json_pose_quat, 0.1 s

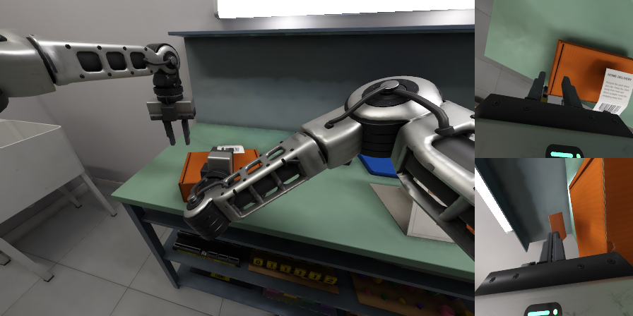R 497 34 1012, 99 -10 -6, -6 0 -100, 0. L 550 187 1021, -1 0 -100, 11 -99 0, 33. Base. Head 1 34. Camera 129 2 1248, 83 2 -56, 3 -100 0
{"right": {"position": [0.497, 0.034, 1.012], "rotation": [0.456, -0.492, 0.538, -0.510], "gripper": 0.000}, "left": {"position": [0.550, 0.187, 1.021], "rotation": [0.001, -0.998, -0.056, 0.003], "gripper": 0.033}, "base": [0.000, 0.000, 0.000], "head": [0.026, 0.599]}

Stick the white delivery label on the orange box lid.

{"right": {"position": [0.497, 0.033, 1.012], "rotation": [0.456, -0.492, 0.539, -0.510]}, "left": {"rotation": [0.002, -0.998, -0.056, 0.002]}, "head": [0.024, 0.599]}
